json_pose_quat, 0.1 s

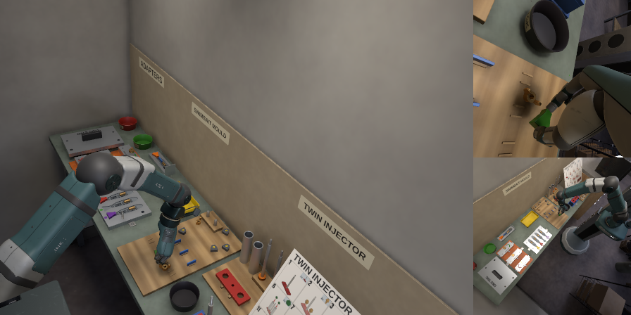R 232 -452 64, 42 12 -90, -80 52 -30, 15, tips 15 25 124, 15 67 125, 7 44 63. Base. Camera -543 -73 1069, 63 -53 -57, -58 -81 12
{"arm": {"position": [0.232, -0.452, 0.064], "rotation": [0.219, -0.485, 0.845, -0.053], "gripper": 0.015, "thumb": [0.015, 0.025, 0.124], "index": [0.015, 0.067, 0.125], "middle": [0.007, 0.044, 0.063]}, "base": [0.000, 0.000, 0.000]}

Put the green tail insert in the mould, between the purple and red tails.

{"arm": {"position": [0.215, -0.448, 0.070], "rotation": [0.271, -0.598, 0.747, -0.104], "gripper": 0.000, "thumb": [0.016, 0.034, 0.122], "index": [0.016, 0.058, 0.123]}}
